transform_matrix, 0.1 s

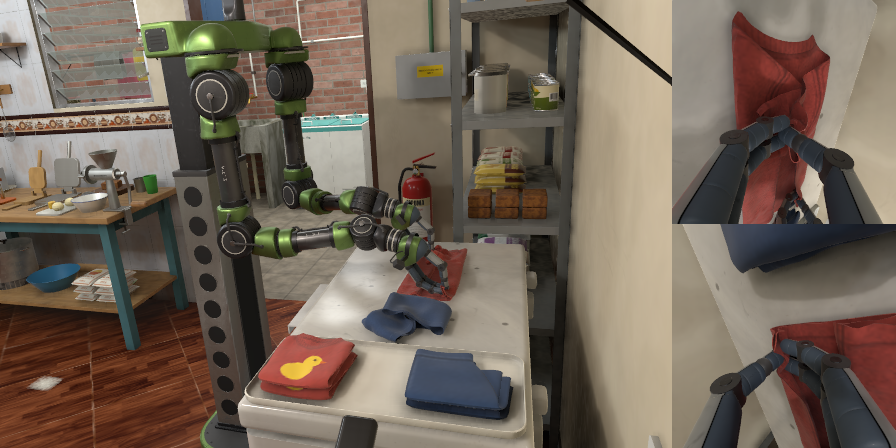R 614 -200 28, 64 -8 -76, -74 19 -65, 0, tips 0 -8 146, 12 5 147, -12 5 147. L 551 18 44, 61 -8 -79, 79 -3 61, 0, tips 0 3 144, 12 -3 147, -12 -3 147. Base. Camera 788 -1410 598, -32 90 -30, 95 31 -9
right matrix: -0.195 -0.740 0.644 0.614 -0.979 0.187 -0.083 -0.200 -0.059 -0.646 -0.761 0.028; gripper: 0.000; thumb: 0.000 -0.008 0.146; index: 0.012 0.005 0.147; middle: -0.012 0.005 0.147
left matrix: 0.075 0.789 0.609 0.551 0.996 -0.033 -0.080 0.018 -0.042 0.613 -0.789 0.044; gripper: 0.000; thumb: 0.000 0.003 0.144; index: 0.012 -0.003 0.147; middle: -0.012 -0.003 0.147
base: 0.000 0.000 0.000

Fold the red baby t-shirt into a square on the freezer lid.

right matrix: -0.192 -0.706 0.682 0.610 -0.979 0.182 -0.088 -0.200 -0.062 -0.685 -0.726 0.028; thumb: 0.000 0.020 0.128; index: 0.012 -0.018 0.134; middle: -0.012 -0.018 0.135
left matrix: 0.078 0.760 0.646 0.548 0.996 -0.028 -0.087 0.018 -0.048 0.650 -0.759 0.042; thumb: 0.000 -0.022 0.128; index: 0.012 0.019 0.135; middle: -0.012 0.018 0.134
